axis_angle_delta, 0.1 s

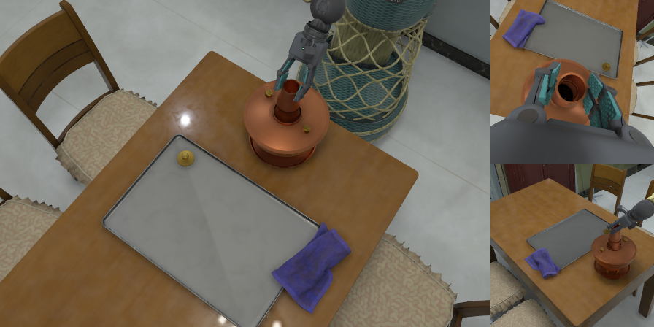R 716 -277 1097, 60 -23 -77, -35 -94 0, 51. Camera 1433 -250 2181, -40 -8 -91, -21 98 0

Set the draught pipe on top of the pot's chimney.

position: 0.0 0.0 -0.4; rotation: 0.49 0.68 0.54 0.1; gripper: 4.1
